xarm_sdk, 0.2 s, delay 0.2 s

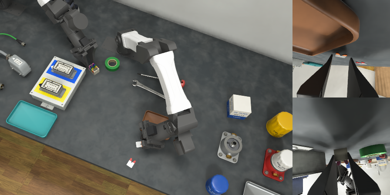R 205 202 23, 30 68 -67, -92 40 -1, 26. L 435 534 16, 35 -62 -70, 86 50 -1, 35. Camera 770 551 998, -46 -7 -88, -35 93 11
right.set_servo_cartesian([205.4, 202.5, 22.6, -179.5, 48.1, -113.1])
right.set_gripper_position(296)
left.set_servo_cartesian([434.6, 533.7, 15.9, -178.8, 45.2, 121.0])
left.set_gripper_position(395)

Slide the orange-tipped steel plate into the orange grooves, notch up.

right.set_servo_cartesian([205.4, 202.5, 22.6, -179.5, 48.0, -113.1])
right.set_gripper_position(182)
left.set_servo_cartesian([435.6, 534.3, 13.3, -179.0, 45.4, 120.9])
left.set_gripper_position(334)
